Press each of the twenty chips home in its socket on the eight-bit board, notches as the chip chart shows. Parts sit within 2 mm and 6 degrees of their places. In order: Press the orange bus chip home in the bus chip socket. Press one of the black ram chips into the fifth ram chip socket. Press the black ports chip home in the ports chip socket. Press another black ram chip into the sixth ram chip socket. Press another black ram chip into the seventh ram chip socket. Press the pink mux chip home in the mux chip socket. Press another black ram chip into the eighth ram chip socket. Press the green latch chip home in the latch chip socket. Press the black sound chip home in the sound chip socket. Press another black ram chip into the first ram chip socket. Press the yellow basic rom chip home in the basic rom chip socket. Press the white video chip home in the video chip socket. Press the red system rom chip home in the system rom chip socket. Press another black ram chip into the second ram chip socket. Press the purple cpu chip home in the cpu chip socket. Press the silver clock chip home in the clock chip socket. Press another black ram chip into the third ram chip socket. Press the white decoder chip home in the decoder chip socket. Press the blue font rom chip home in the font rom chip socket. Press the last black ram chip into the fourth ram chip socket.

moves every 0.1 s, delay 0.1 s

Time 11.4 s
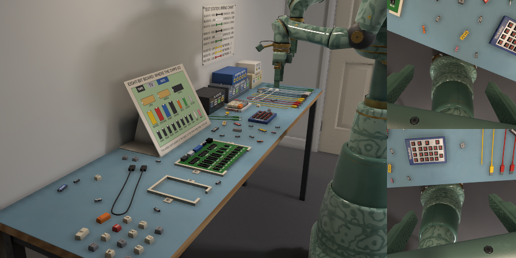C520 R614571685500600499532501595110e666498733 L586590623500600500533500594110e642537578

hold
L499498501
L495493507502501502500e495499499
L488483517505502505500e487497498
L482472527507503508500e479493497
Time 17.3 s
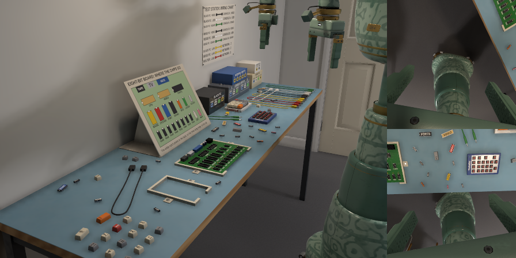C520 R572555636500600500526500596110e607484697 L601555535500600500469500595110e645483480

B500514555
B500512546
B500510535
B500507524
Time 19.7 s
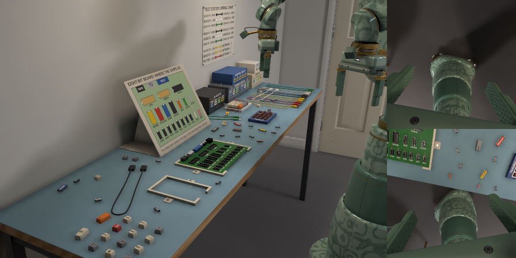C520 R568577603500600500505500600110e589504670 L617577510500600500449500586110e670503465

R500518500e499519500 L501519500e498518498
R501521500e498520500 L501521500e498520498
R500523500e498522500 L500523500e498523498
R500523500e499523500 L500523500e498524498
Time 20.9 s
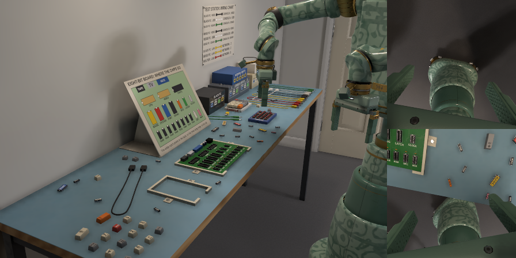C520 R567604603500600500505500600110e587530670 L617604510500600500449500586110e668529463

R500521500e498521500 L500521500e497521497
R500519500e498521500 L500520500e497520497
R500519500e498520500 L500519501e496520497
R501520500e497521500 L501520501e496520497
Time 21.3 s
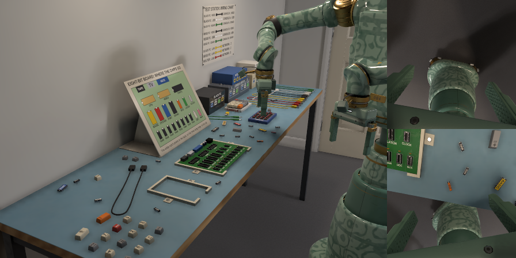C520 R567613603500600500505500600110e586539671 L617613510500600500449500586110e667538462

R501522500e497522500 L501521500e496521497
R500520500e498521501 L500520500e496520496
R500516500e498519502 L500516500e496518496
R500511501e498515502 L501511500e496513496
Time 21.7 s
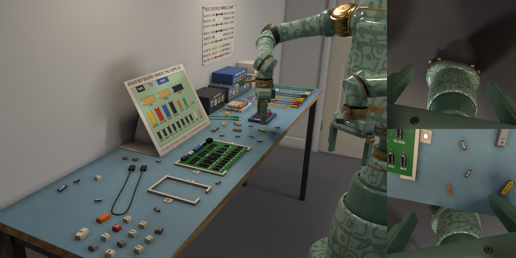C520 R568622603500600500505500600110e585548671 L617622510500600500449500586110e665546460

R501506500e499510501 L501506500e497507497
Le498501499
hold
hold
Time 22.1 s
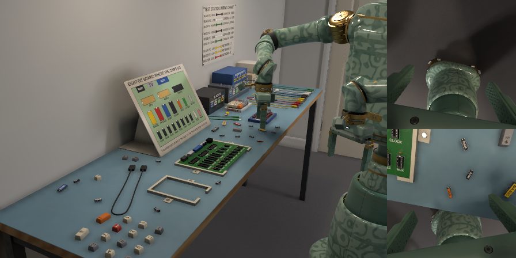C520 R567625603500600500505500600110e585552671 L617625510500600500449500586110e664550459

hold
hold
R501512500500500500460
R501524500500499500460
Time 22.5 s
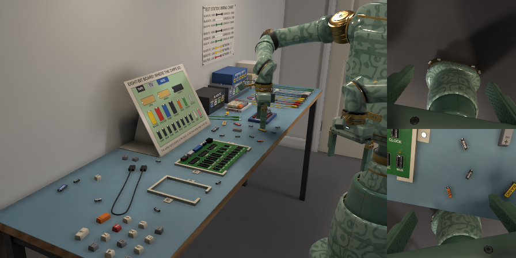C520 R567625603500600500505500600110e585552671 L617625510500600500449500586110e664549459

R501528499500499500460
R502523499500499500460
R502513500500500500460
R501505500500500500483
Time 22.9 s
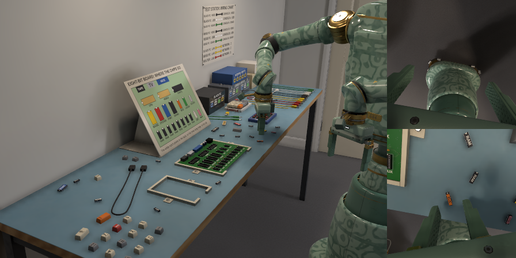C520 R568636603500600500504500600024e585557669 L617625510500600500449500586110e664549459

hold
hold
R500505499
R500511498500499500500
R500515497
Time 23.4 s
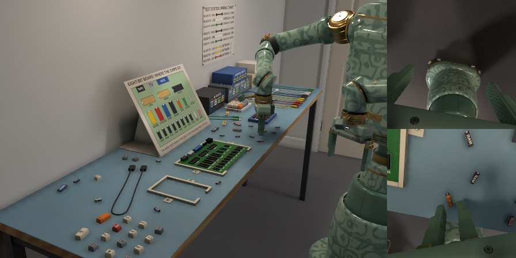C520 R568637602500600500504500600018e585558669 L617625510500600500449500586110e664549459

R499514498500499500500
R500511499
R500508500
R501505500
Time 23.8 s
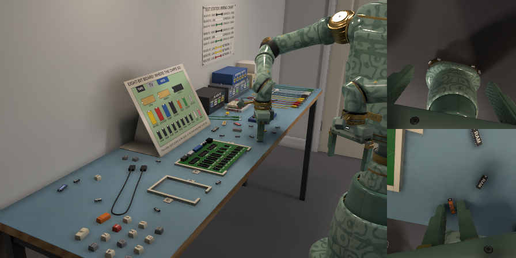C520 R568643601501600500503500600018e584560667 L617625510500600500449500586110e664550459

R500503500
R500502500
hold
hold
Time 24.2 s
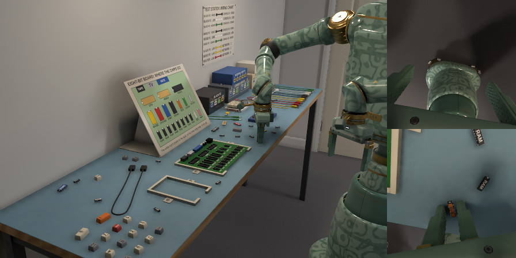C520 R568644601501600500503500600018e584561666 L617625510500600500449500586110e664550459

R500499500500500501482
hold
hold
hold
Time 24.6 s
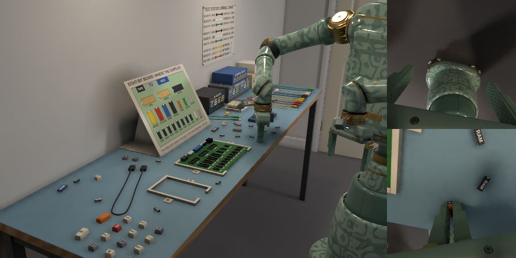C520 R568644601500600500503500600007e584561666 L617625510500600500449500586110e664550459

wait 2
R501493500
R500485500
R495476497500503500500
R488472493500506499500
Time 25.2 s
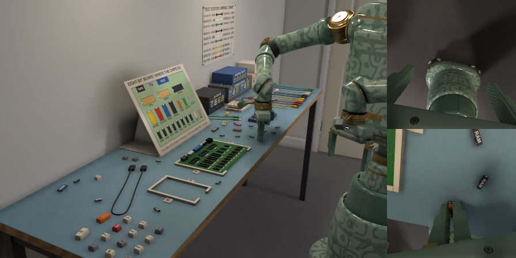C520 R568642601499600500503500600007e584560667 L617625510500600500449500586110e664550459

R475473484500510499500
R463478476500512500500
R453486470501513500500
R449493467500513501500 L500500500
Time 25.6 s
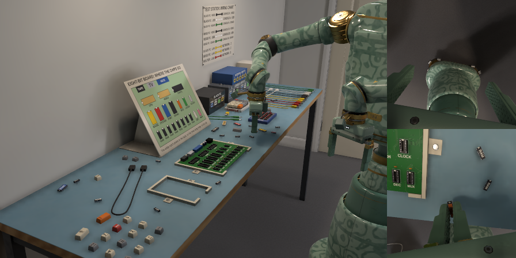C520 R558631595500600500516500599007e580558662 L617625510500600500449500586110e664550459

R448498467500514501500
R449502468500514501500
R454507471500512501500
R462512476500511502500
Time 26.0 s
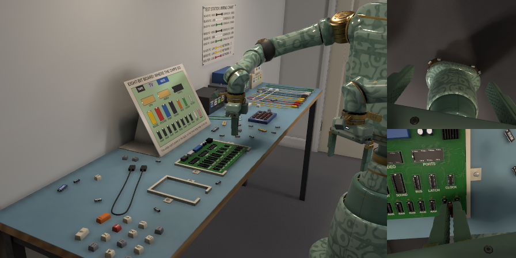C520 R537630581501600500535499594007e574560642 L617625510500600500449500586110e664550459

R476516485500509502500
R488517493500507502500
R495512499
R499505500
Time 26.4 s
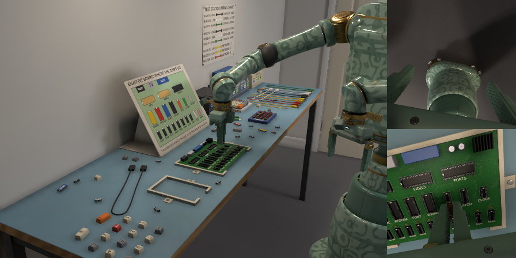C520 R526636574501600500547499588007e573562626 L617625510500600500449500586110e664550459

R500500500500500500500
hold
hold
R500503499
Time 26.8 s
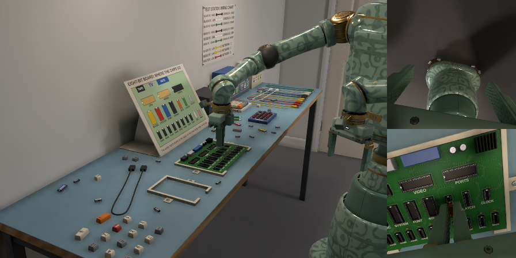C520 R526637574500600500548500588007e573563625 L617625510500600500449500586110e664550459

R500506498500499500500
R501508498
R501508498
R500507500
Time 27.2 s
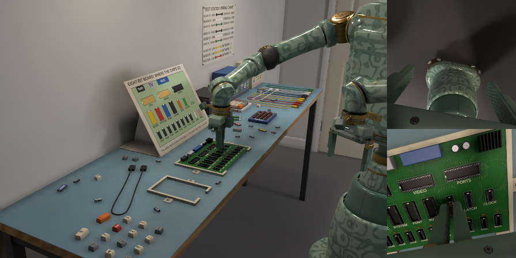C520 R526639573500600500547500588007e574564623 L617625510500600500449500586110e664550459

R500505500
R500503500
R501502500
R501501500
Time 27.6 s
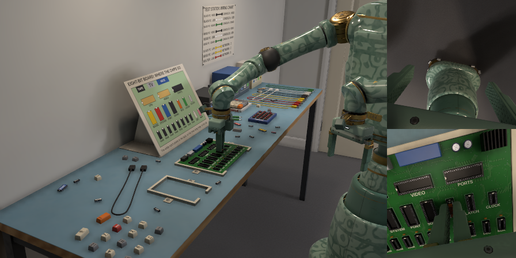C520 R525642573500600500547500588007e574565622 L617625510500600500449500586110e664550459

hold
hold
R500502500
R500504500
R500506500
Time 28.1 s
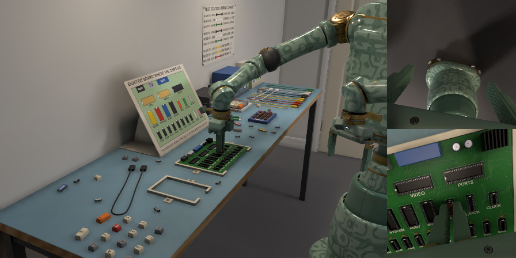C520 R526642573500600500547500588007e574565622 L617625510500600500449500586110e664550459

R500508500
hold
hold
hold
R501504500
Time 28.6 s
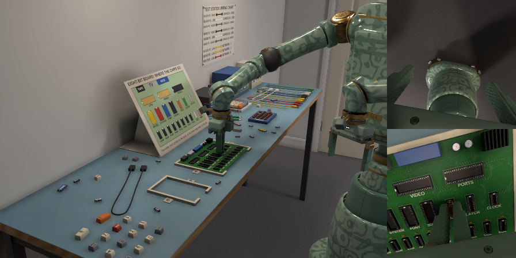C520 R526642573500600500547500588007e574565621 L617625510500600500449500586110e664550459

R501502500500500500510
R501501500500500500507
hold
hold
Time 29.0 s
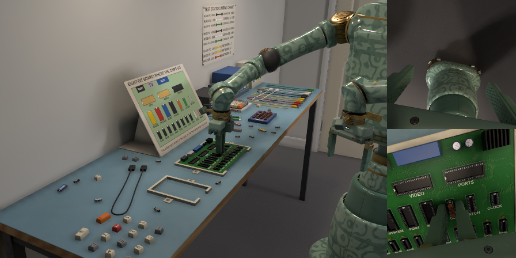C520 R526643573500600500547500588014e574566621 L617625510500600500449500586110e664550459

R500498501
R500492501
R500485501500499500500
R504478506500496500500
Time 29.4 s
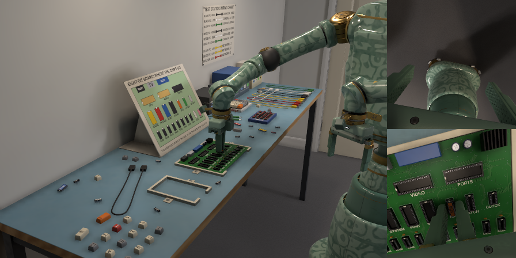C520 R526641573500600500547500588014e574565622 L617625510500600500449500586110e664550459

R509475515500491500504
R515477529500486500500
R521483541500482499500e506491554
R526491549500481499500
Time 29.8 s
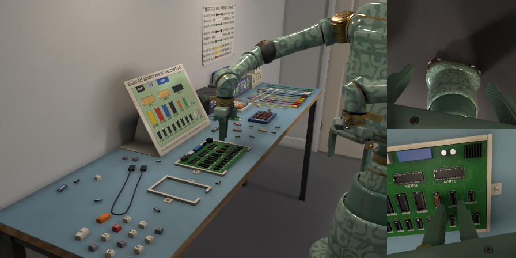C520 R530631581499600500533500594018e572560634 L617625510500600500449500586110e664550459

R527496552500481499500
R529503554500480499500
R528508553500480499500
R524515545500482499500
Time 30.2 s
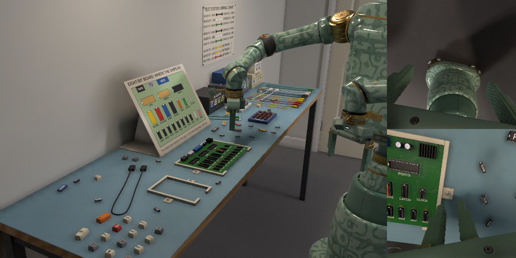C520 R540631603499600500506500600018e578556658 L617625510500600500449500586110e664549459

R518521534500484499500
R511522520500487499500
R505519510501490500500
R502511503
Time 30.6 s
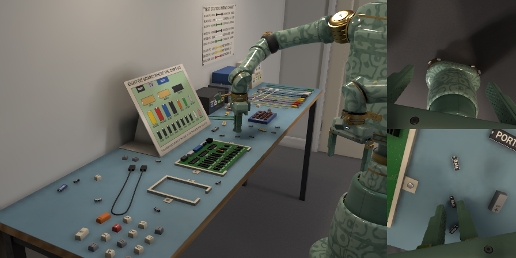C520 R546639615500600500484500599018e584555670 L617625510500600500449500586110e664549459

R501504501500498500500
hold
hold
R500504499500502500500
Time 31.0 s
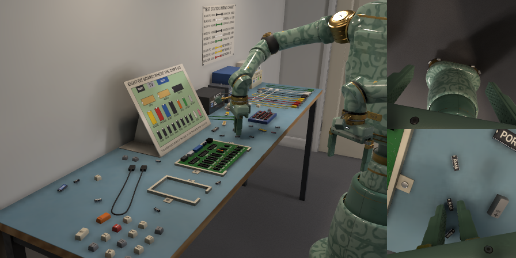C520 R547641616500600500481500598018e585556670 L617625510500600500449500586110e664549459

R501508498
R501508499500502500500
R500505500
R500503500
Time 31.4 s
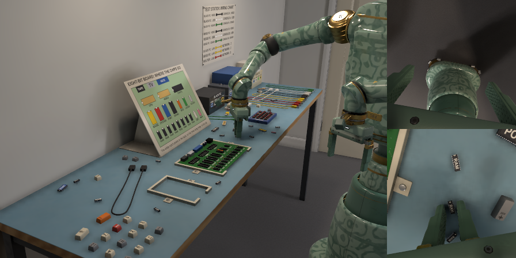C520 R547644615500600500484500599018e584557669 L617625510500600500449500586110e664549459

hold
hold
R500499500500500500482
hold
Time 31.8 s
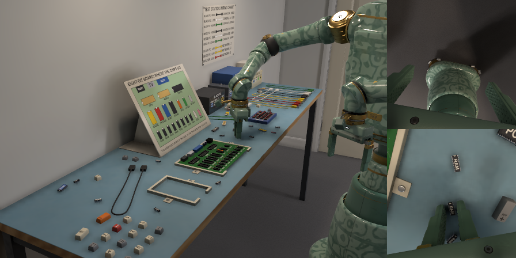C520 R547644615500600500484500599018e584557668 L617625510500600500449500586110e664549459

hold
hold
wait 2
R501493500
R500485499
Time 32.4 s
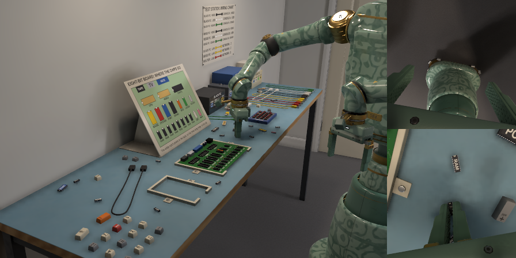C520 R547644615500600500484500599006e584557668 L617625510500600500449500586110e664549459

R498477495500503500500
R497473486500507500500
R493474472500512500500
R488479458500514500500
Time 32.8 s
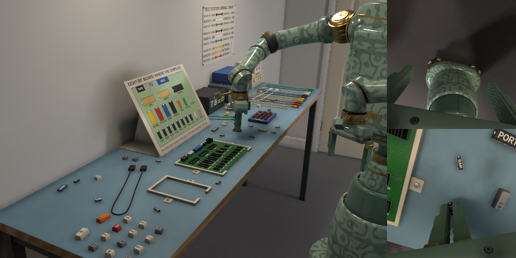C520 R546635611500600500490500600006e584555669 L617625510500600500449500586110e664549459

R485486448500515500500
R484493444500515500500
R484497442500516500500
R484499443500516501500
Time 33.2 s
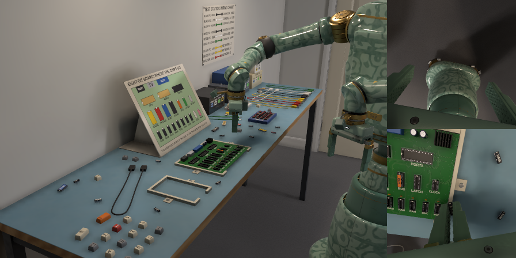C520 R540630589501600500512500599006e576557653 L617625510500600500449500586110e664549459

R484502443500516501500
R484505444500515501500
R486511451499514501500
R489517462499512501500
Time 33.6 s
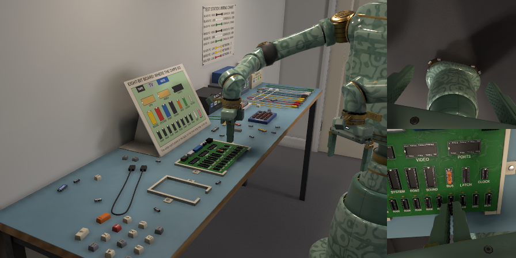C520 R534631565501600501534499594006e572560627 L617625510500600500449500586110e664549459

R493519477500510501500
R497518489500508501500
R499512497
hold
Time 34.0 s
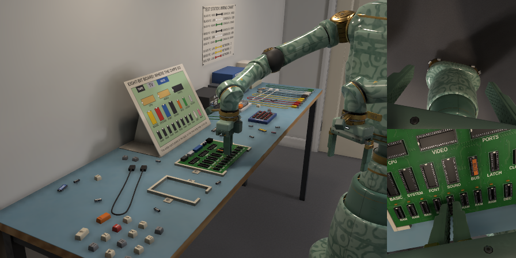C520 R531639557501600500547499588006e575564611 L617625510500600500449500586110e664549459

R500500501500500501500
hold
hold
hold
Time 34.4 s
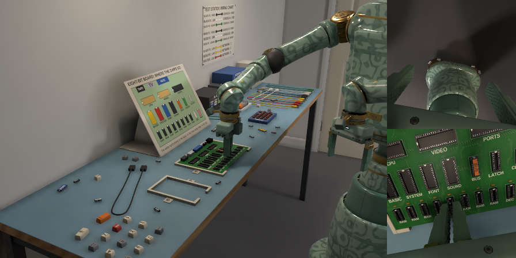C520 R531639557500600500547500588006e576564611 L617625510500600500449500586110e664549459

hold
R500499500
hold
R500499500
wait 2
R501501500
R501504500
R501505500
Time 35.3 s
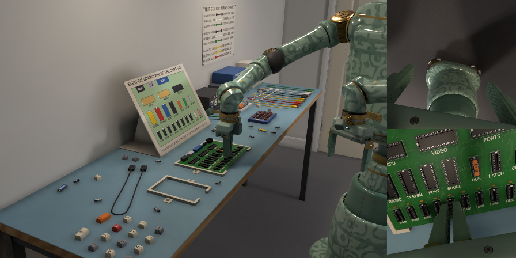C520 R531640557500600500547500588006e576564610 L617625510500600500449500586110e664549459

R501504500
R501504500
R501503500
R500502500
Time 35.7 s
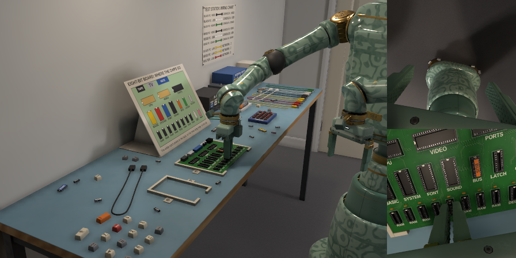C520 R531642557500600500547500588006e576565610 L617625510500600500449500586110e664549459

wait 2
R501502501
R501504501
R501507501
R501509501
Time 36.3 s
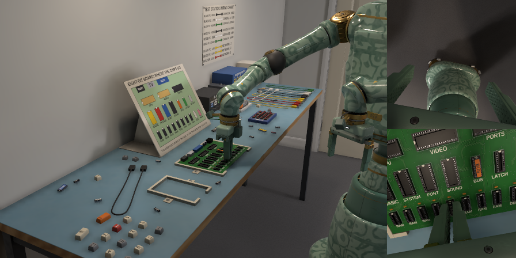C520 R531642557500600500547500588006e577566609 L617625510500600500449500586110e664549459

hold
hold
R501511501
R501512501
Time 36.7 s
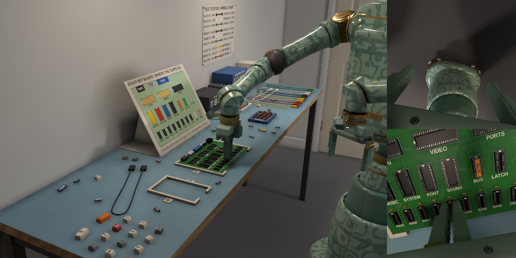C520 R531642557500600500547500588006e577566609 L617625510500600500449500586110e664549459

R501513501
hold
R501514501
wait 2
R501507501
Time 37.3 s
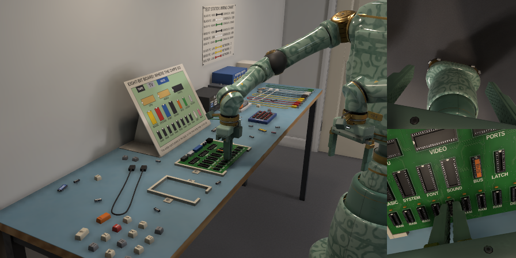C520 R531642557500600500548500588006e577566608 L618625510500600500449500586110e664550459

R501501501500500500510
R501500500500500500508
hold
R501500500
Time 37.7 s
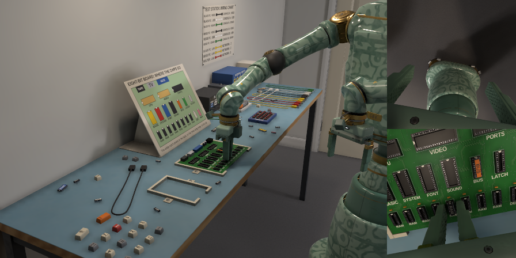C520 R531642557500600500548500588015e576566609 L617625510500600500449500586110e664550459

R500499501
R500493501
R500486502500501500500
R500477508500507500500e494494517
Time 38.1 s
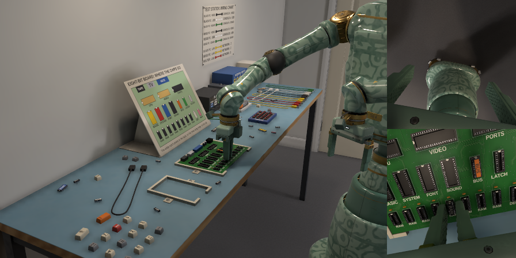C520 R531641557500600500547500588014e576565610 L617625510500600500449500586110e664549459

R499473518500514500511
R498477534500522500500
R497483548500528500500
R497491559500532500500
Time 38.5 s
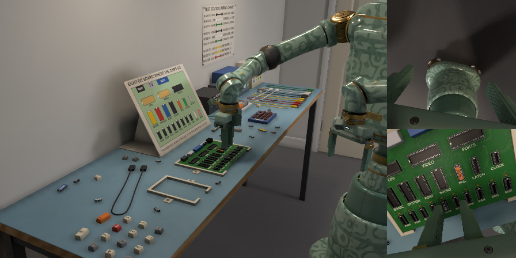C520 R531632564500600500563500578025e573562621 L617625510500600500449500586110e664549459

R497496562500532499500
R497499564500531499500
R497500563500531500500
R497500564500531500500
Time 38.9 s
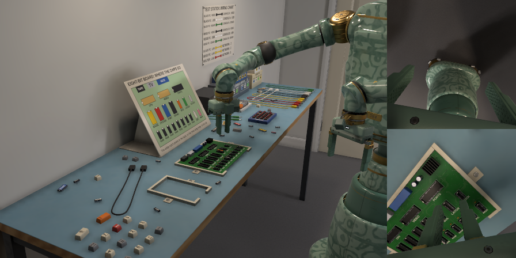C520 R529629589500600500591500542025e575561644 L617625510500600500449500586110e664549459

R496500563500531500500e516498540
R496501564500532500500e517498536
R497502562500531499500
R497506555500528500500
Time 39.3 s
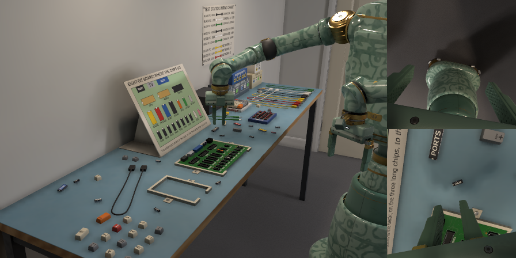C520 R526630616500600500600500497025e581560661 L617625510500600500449500586110e664550459

R497511546500526500500
R499515530501521500500
R499515517501515500500
R500510506500508500500
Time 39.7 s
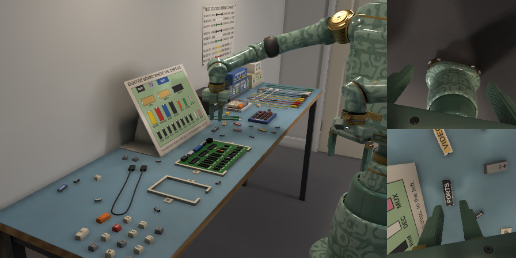C520 R525634635500600500592500461025e586559669 L617625510500600500449500586110e664549459

R500503501
hold
hold
hold
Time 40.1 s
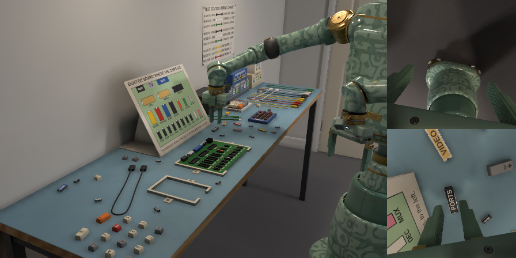C520 R525636636500600500589500454025e586561669 L617625510500600500449500586110e664549459

hold
hold
R501500499
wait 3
R500505500
R500511500
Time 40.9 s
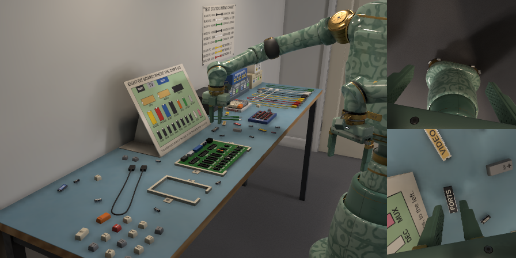C520 R525636636500600500589500454025e586561669 L617625510500600500449500586110e664549459

R500514500
R500513500
R500510500
R500508500
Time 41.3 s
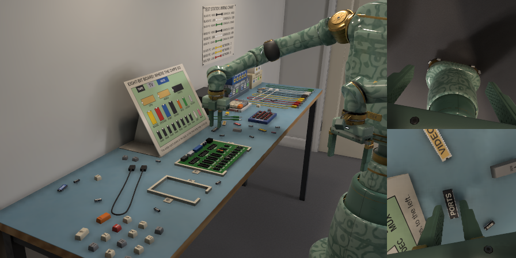C520 R525642636500600500589499454025e586563667 L617625510500600500449500586110e664549459

R500505500
R500503500
R500501500
hold
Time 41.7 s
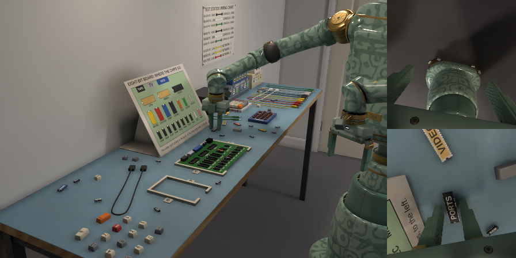C520 R524644636500600500589500454025e586565666 L617625510500600500449500586110e664549459

R501500500
R501500500500500500475
hold
hold
hold
